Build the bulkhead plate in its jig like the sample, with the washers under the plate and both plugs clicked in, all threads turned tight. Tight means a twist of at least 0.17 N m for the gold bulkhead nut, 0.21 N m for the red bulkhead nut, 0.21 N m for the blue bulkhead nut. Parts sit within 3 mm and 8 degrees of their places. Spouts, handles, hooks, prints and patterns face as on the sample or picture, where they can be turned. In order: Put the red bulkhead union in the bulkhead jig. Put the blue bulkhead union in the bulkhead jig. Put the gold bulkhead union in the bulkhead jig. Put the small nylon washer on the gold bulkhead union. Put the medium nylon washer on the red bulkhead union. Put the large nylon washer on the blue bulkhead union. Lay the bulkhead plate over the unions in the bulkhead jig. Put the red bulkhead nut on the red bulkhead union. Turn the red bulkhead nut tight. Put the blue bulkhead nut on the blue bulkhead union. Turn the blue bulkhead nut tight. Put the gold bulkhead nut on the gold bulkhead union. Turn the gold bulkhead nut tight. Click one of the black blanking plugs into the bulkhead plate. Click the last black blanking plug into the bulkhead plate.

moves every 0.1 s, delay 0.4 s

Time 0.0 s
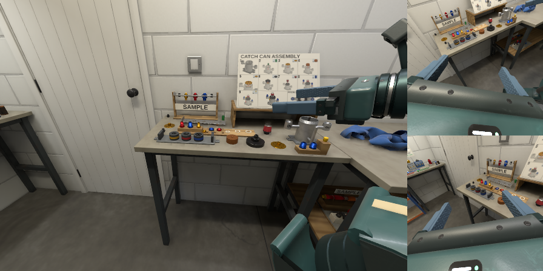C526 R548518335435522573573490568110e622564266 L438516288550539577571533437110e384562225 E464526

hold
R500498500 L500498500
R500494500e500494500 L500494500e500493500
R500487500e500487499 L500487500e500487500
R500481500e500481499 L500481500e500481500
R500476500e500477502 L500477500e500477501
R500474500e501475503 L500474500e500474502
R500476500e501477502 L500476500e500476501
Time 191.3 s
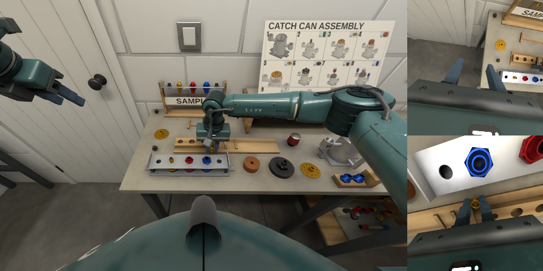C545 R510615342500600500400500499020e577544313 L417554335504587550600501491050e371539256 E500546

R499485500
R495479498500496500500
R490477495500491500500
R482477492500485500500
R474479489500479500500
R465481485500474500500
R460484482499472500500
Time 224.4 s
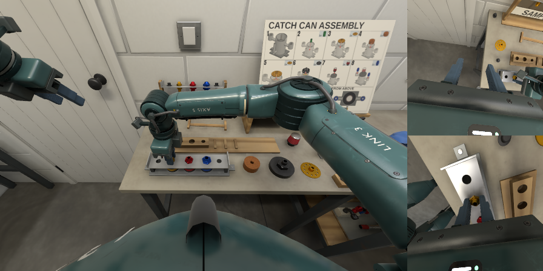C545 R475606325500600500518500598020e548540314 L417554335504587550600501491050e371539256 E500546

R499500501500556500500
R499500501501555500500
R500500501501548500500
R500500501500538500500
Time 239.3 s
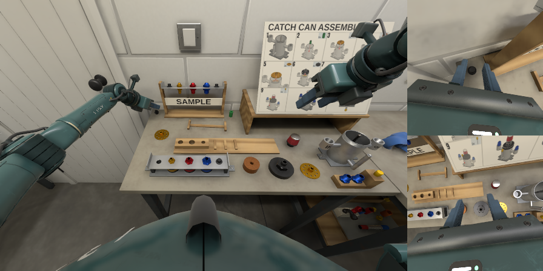C545 R572556336494586550599500511050e633529265 L443607408536569563587500450033e410566299 E500546

L500510501
L500508500
L500505500
L500504500
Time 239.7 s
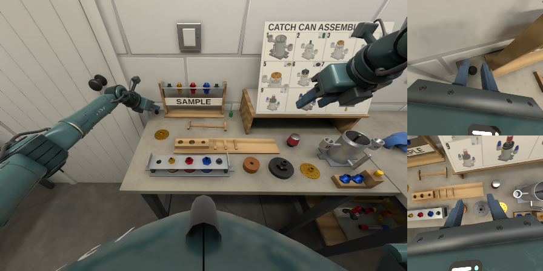C545 R572556336494586550599500511050e633529265 L443609409535569564587500451026e411567299 E500546

L500503500
L500502500
hold
hold
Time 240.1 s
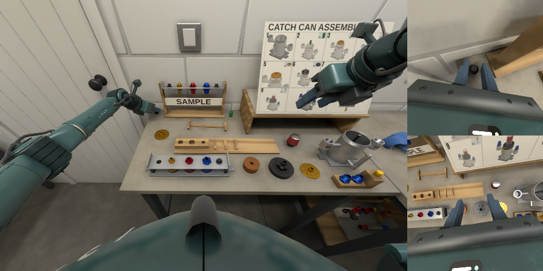C545 R572556336494586550599500511050e633529265 L443612409535569564587500451026e413568299 E500546

L500500500500500500474
hold
hold
hold
hold
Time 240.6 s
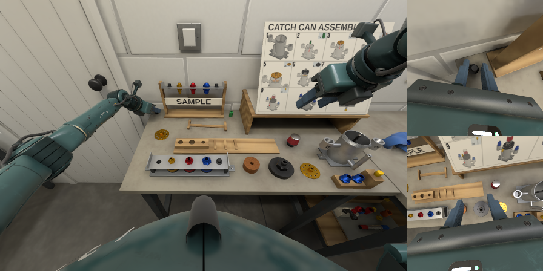C545 R572556336494586550599500511050e633529265 L443613409535569564587500451026e413568299 E500546

hold
L500493499
L501484495
L503477484
L506476471
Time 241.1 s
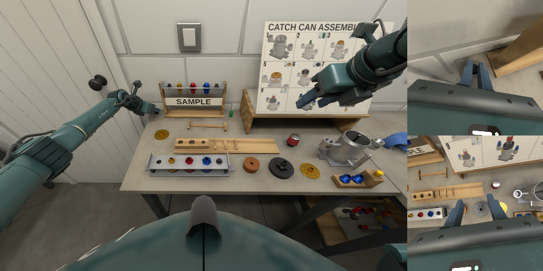C545 R572556336494586550599500511050e633529265 L443613409535569564587500451012e413568299 E500546

L507479460
L509482454
L511485451500503499500
L511488450500505500500
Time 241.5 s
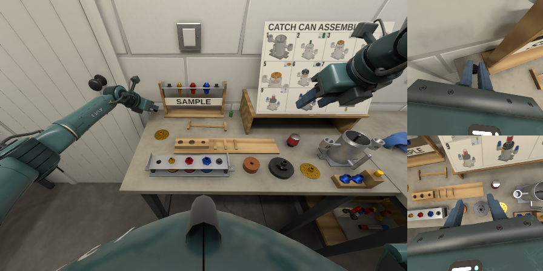C545 R572556336494586550599500511050e633529265 L444606404535569564587501451012e408567297 E500546

L511490449500507500500
L511491449499508500500
L512493449499509500500
L512494449499509500500
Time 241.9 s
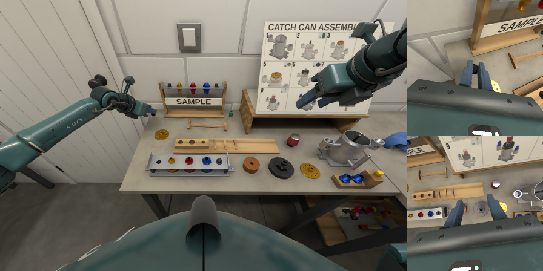C545 R572556336494586550599500511050e633529265 L448598384537568563586501449012e393565285 E500546

L512495448499510499500
L512496448500510499500
L512498448500511500500
L512500448499511500500
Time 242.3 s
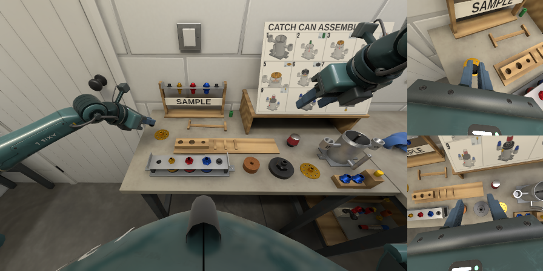C545 R572556336494586550599500511050e633529265 L453595362543568559580501440012e382563273 E500546

L511503452499513500500
L509506459500514500500
L506507474500511500500
L503506488500508500500
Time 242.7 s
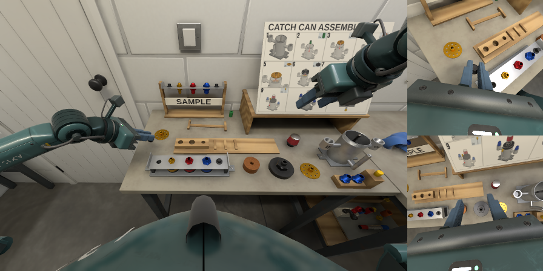C545 R572556336494586550599500511050e633529265 L458593339552568552570501429012e375558261 E500546

hold
L500501500
hold
hold
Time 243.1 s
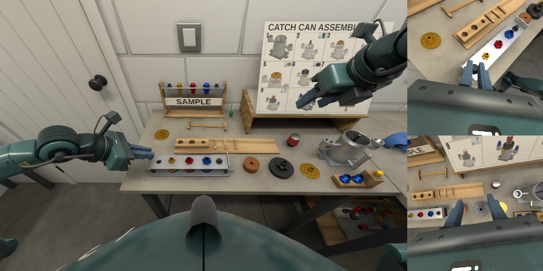C545 R572556336494586550599500511050e633529265 L462595325559569542557501418012e372553253 E500546

L504503502
L508506504499500500500
L509507505
L507507504
L505508503
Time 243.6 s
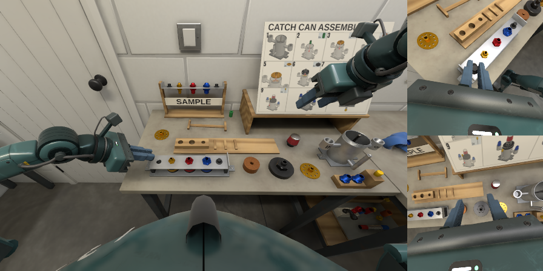C545 R572556336494586550599500511050e633529265 L462596324560569541555501417012e372552253 E500546

L503509502
L501508501
L500507500
L500506500
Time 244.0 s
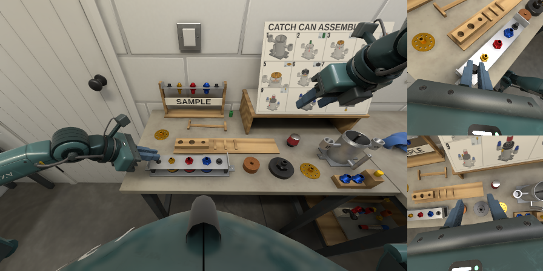C545 R572556336494586550599500511050e633529265 L466599326560569540555500417012e374557256 E500546

L500505500
L500506500
L500508500
L500508500e500499501
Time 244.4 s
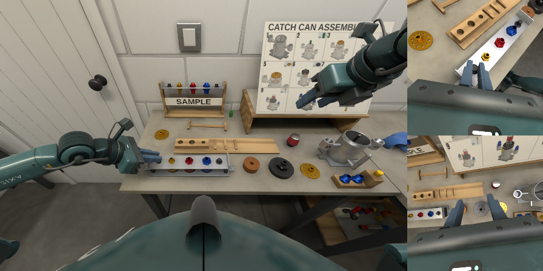C545 R572556336494586550599500511050e633529265 L466602326560569540555500417012e374559257 E500546

L500511500
L500515500
L499518500
L499519500
